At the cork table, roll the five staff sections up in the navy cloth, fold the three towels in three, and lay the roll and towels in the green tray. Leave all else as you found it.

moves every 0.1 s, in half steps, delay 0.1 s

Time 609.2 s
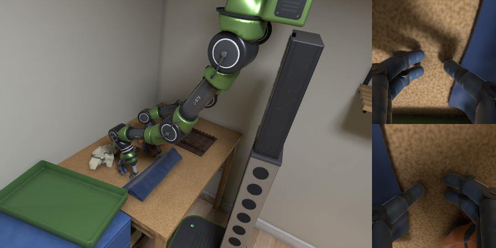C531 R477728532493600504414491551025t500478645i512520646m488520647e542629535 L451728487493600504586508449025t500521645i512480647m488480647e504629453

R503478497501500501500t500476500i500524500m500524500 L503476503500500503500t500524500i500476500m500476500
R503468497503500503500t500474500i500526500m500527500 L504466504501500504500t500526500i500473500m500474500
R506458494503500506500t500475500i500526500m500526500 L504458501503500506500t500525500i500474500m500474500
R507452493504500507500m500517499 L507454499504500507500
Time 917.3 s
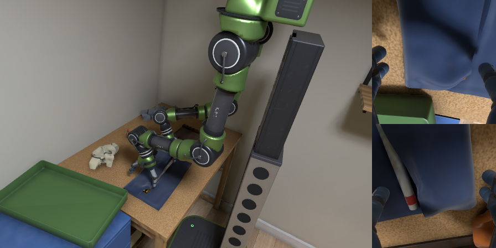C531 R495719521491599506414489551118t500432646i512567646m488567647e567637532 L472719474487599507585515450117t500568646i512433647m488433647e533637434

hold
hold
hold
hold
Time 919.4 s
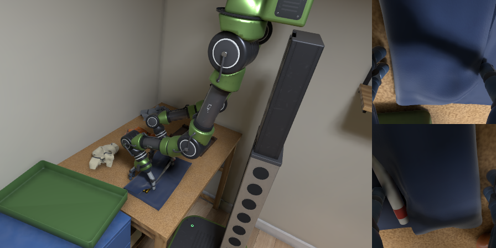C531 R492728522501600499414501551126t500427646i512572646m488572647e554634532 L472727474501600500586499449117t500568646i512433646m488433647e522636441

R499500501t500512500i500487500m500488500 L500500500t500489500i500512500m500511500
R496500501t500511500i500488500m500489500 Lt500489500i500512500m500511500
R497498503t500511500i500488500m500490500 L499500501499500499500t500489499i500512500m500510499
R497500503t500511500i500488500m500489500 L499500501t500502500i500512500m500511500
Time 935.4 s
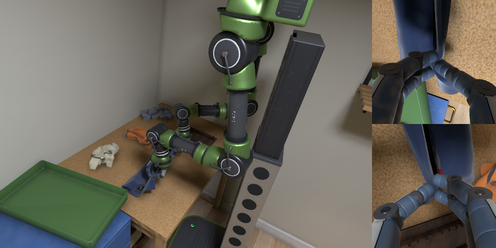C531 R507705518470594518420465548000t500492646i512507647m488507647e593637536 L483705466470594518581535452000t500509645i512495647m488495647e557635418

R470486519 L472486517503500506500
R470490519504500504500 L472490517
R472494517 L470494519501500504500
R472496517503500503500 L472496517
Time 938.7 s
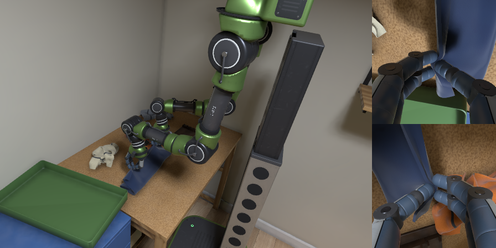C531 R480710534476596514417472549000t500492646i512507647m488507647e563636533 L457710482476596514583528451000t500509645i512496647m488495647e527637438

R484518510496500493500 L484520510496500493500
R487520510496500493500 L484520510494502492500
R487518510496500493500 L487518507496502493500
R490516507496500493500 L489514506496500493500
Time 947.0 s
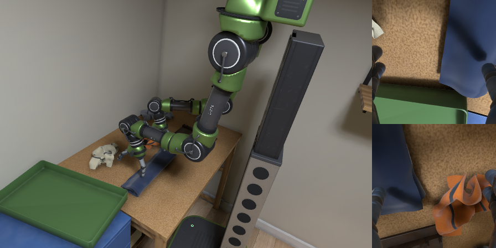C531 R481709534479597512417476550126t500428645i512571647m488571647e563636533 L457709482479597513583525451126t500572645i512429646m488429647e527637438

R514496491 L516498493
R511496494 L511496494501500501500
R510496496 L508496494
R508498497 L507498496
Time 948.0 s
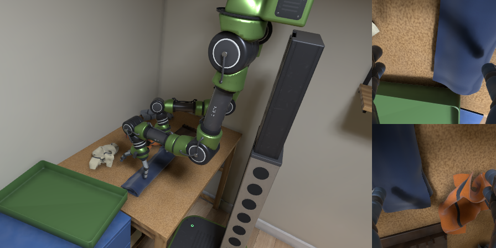C531 R484709532479597512417476550126t500428645i512571647m488571647e566636533 L460709480477596513583526451126t500572645i512429646m488429647e530637435

R510494507496498507500
R520492517492496511500
R526488525486494517500
R534488534482492521500
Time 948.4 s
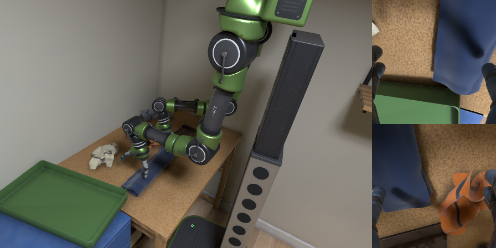C531 R485708533476597510417474549126t500428645i512571647m488571647e569637533 L460709480477596514583526451126t500572645i512429646m488429647e531637435

R538486541479490524500
R543488542479490527500
R544490544478490528500
R545492542478490528500
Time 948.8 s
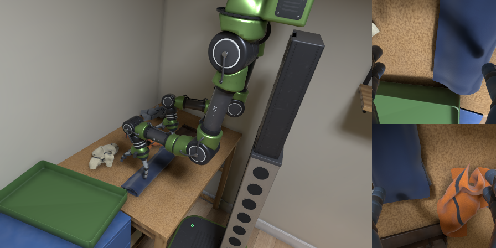C531 R490706540463593497418469548126t500428645i512571647m488571647e581638533 L460709480477596514583526451126t500572645i512429646m488429647e531637435

R545494542478490528500
R545498542476490527500
R545500542476490527500
R545502542476488524500 L501500499
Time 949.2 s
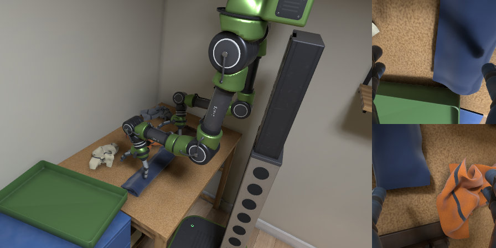C531 R498705547449584482421462548126t500428645i512571647m488571647e589637529 L460709480477596514583526451126t500572645i512429646m488429647e530637435

R547504544477486523500
R547506544477484523500
R548510542476484524500
R548512542476484524500
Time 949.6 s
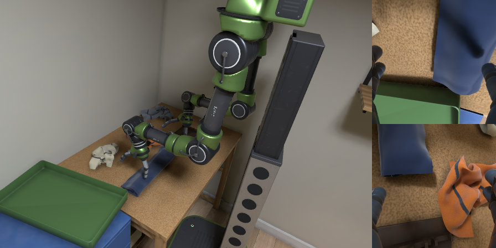C531 R505705554440572466423458548126t500428645i512571647m488571647e588637526 L460709480477596514583526451126t500572645i512429646m488429647e530637435

R550514541476484521500
R547514538479486521500
R543512534482488518500
R533510524489492514500
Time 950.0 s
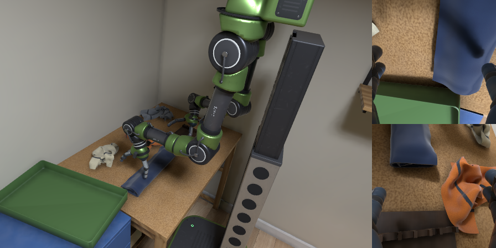C531 R514708562434555449425454547126t500428645i512571647m488571647e581638532 L460709480477596513583526451126t500572645i512429646m488429647e530637435

R523506517494494509500
R513504507
hold
R501500499500500500500
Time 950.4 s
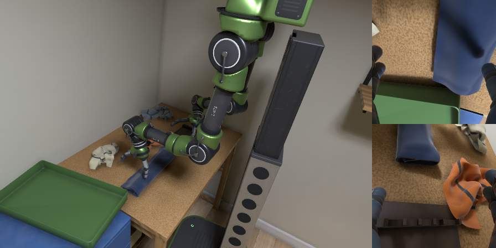C531 R518709564433549445426451547126t500428645i512571647m488571647e580638534 L460709480477596513583526451126t500572645i512429646m488429647e530637435

hold
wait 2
R499496496501502499500
R494494489504502496500 L504500499
R487492476510506490500 L506500500
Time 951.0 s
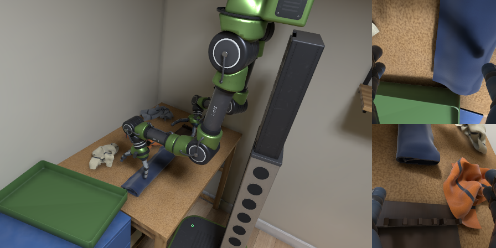C531 R517709564433549445426452547126t500428645i512571647m488571647e580638534 L460709480477596513583526451126t500572645i512429646m488429647e530637435

R480490466514508486500 L508502500
R473488456520512480500 L510502499
R469486449523514477500 L511502497499500499500
R467488445521516476500 L511504497
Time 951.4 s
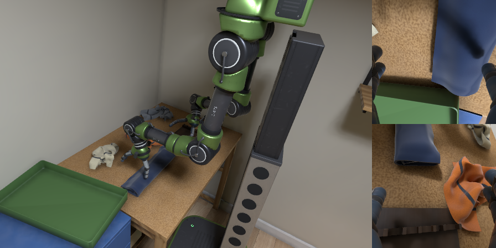C531 R514708560435558452424454547126t500428645i512571647m488571647e583637528 L461709480477596513583526451126t500572645i512429646m488429647e531637435

R467490445521516476500 L511504497
R467492445523516477500 L513506499500500497500
R467494445524516476500 L513506499
R466494444524514476500 L511508497500500497500
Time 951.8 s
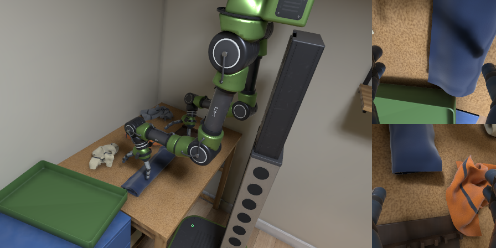C531 R508707551441574466422460548126t500428645i512571647m488571647e591637524 L463710480478597513583525451126t500572645i512429646m488429647e532637435

R467496442523514474500 L510508496499500499500
R466498438523512474500 L510508496497500497500
R464502434521510473500 L511508494
R461506428520508472500 L511508494499500496500
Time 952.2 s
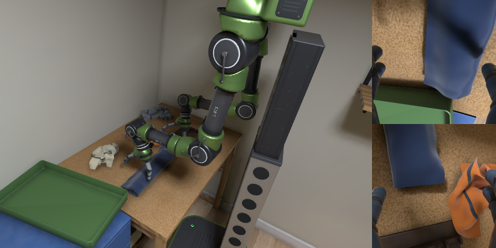C531 R502706540453587485420465549126t500428645i512571647m488571647e593637529 L465712479480597512584523451126t500572645i512429646m488429647e532637435

R461510428520508472500 L513508493
R464512431520508472500 L510508493499500496500
R469516438521508470500 L510510493
R476518451521508470500 L508512494499500496500
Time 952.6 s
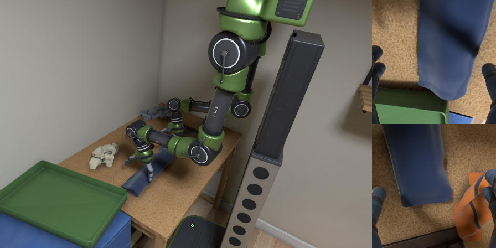C531 R495709529468595498417474549126t500428645i512571647m488571647e582638533 L467714478482598511584521450126t500572645i512429646m488429647e532637434

R481522465520508472500 L510516496497500494500
R489532480510504473500 L510522496494500492500
R494546492497502475500 L508526497493500490500
R497558500489500475500 L506534497491500486500
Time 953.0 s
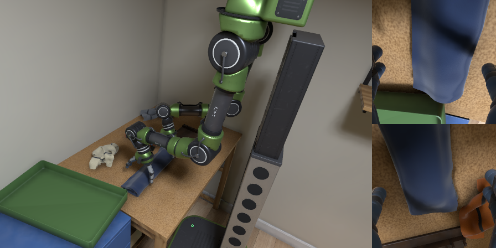C531 R492713523485599508415483550126t500428645i512571647m488571647e568637532 L468717478486599509585517450126t500572645i512429646m488429647e530637436

R500562503486500477500 L504540499489500483500
R500558503489500483500 L501546499489500480500
R501552501493500490500 L500544500489502483500
R501538499 L500536500493502487500
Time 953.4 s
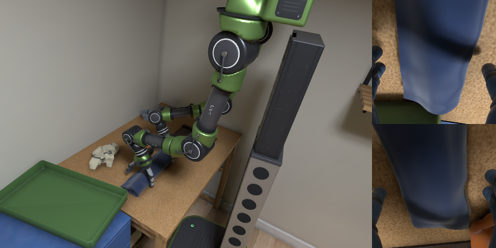C531 R492723523497600502414496551126t500428645i512571647m488571647e559635532 L469723477494600503586507449126t500572645i512429646m488429647e524636440

R501524499497500497500 L503524500
R503512500499500499500 L503512500
hold
hold
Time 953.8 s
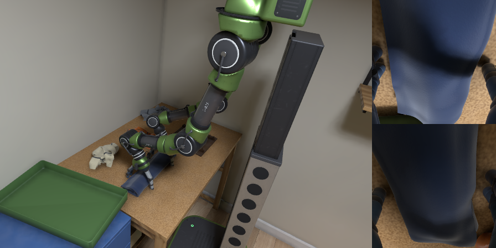C531 R492728523500600500414500551126t500428645i512571647m488571647e555634533 L469728477500600500586500449126t500572645i512429646m488429647e519635443

hold
R501498499t500504500i500497500m500496500 L500500500t500496500i500505500m500504500
R501498499501500501500t500512500i500489500m500488500 Lt500488500i500512500m500512500
Rt500512500i500489500m500488500 Lt500488500i500512500
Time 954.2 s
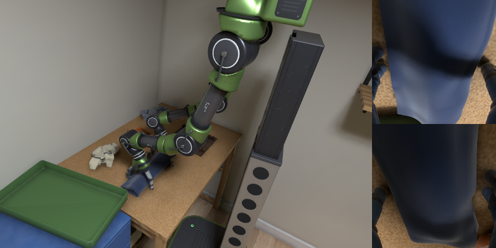C531 R492729523500600500414500551116t500433646i512566647m488566647e555634532 L469729477500600500586500449115t500567646i512435647m488434647e518635444

R504500499t500511500i500490500m500489500 Lt500489500i500512500m500511500
Rt500511500i500490500m500489500 Lt500489500i500512500m500511500
Rt500512500i500490500m500488500 Lt500488500i500512500m500511500
Rt500511500i500490500m500489500 L501500501t500489500i500510500m500511500
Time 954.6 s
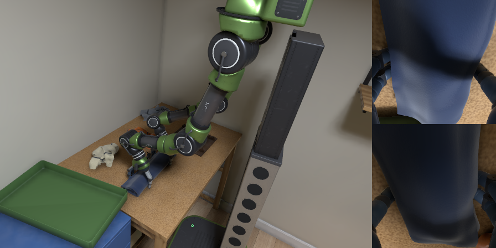C531 R493729523499600501414499551087t500448646i512553647m488551647e555634532 L469729477500600500586500449086t500552646i512450647m488449647e518635444

Rt500504500i500491500m500495500 Lt500496500i500505500m500504500
R500498500t500505500i500496500m500495500 L497500503t500496500i500504500m500504500
R499498501t500500499i500496500 L497498503i500503500m500502500
R497498503t500501500i500501500m500499500 L497498503t500491500i500507500m500506500
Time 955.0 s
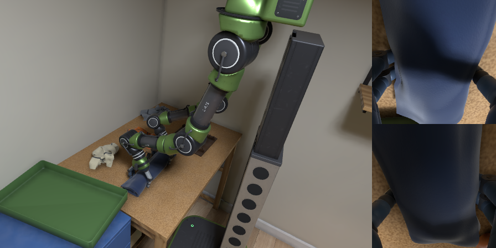C531 R492729523499600501414499551080t500450646i512548647m488549647e555634532 L468729477500600500586500449077t500548646i512453647m488454647e518635444

R497498503t500506500i500496499m500495500 L497498503t500485499i500511500m500510500
R497498503t500513500i500492499m500491500 L497498503t500485498i500512499m500510499
R497498503t500517500i500489500m500488500 L494498503t500488499
R496498501t500516499i500489500m500488500 Lt500492499
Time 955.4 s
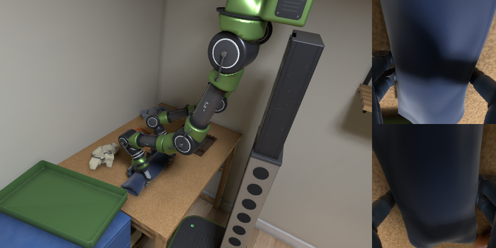C531 R491729524499600501414499551067t500458645i512542646m488543647e554634533 L467729478500600500586500449058t500536645i512462646m488462646e517634445

R497500503t500512498i500490499m500489499 L497498503t500495500i500507500m500505500
R497500503t500507499i500492499m500491499 L497500503t500497500
L496500504t500498500i500504500
R497498503t500503501m500495500 L494498503m500501500
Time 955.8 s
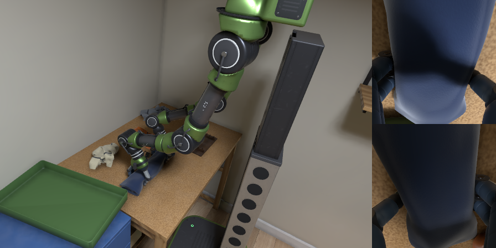C531 R491729524499600501414499551053t500465645i512535646m488536646e553634533 L466729479500600500586500449054t500536645i512464646m488465646e516634445

Rt500502500i500497500m500496500 Lt500498500i500502500
R499498501t500502500i500498500m500497500 L499498501t500498500
Rt500502500m500498500 Lt500499500
R500500500t500502500i500499500
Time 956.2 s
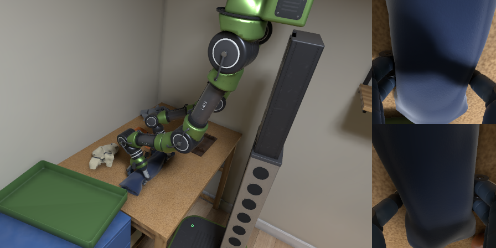C531 R490729524499600500414499551054t500464645i512535646m488535647e553633533 L466729479500600500586500449055t500537645i512465646m488465646e515634446

Rt500501500m500499500 Lm500499500
Li500501500
hold
R500498500
R501494499 L501496499
